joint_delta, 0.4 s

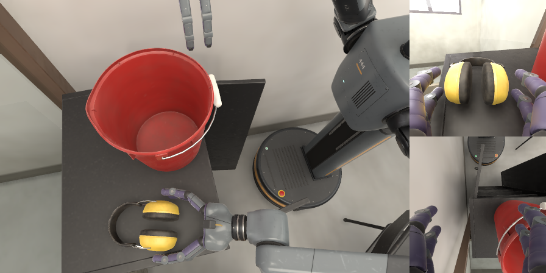R joints 147 -15 144 39 33 115 79, 662 -149 1533, 0 0 -100, 0 100 0, 151, tips 22 -87 176, 22 87 176, -22 87 176, -22 -87 176. L joints -33 121 25 94 -79 4 -75, 832 308 1301, 93 -25 -28, -26 -96 0, 142, tips 22 81 176, 22 -80 176, -22 -80 176, -22 80 176. Torso joints 709. Camera 736 382 2012, -7 -39 -92, -98 21 -1

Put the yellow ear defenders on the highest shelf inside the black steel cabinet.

R500500500500500501500500 L452518532469515489488499t500499500i500500500m500500500r500500500
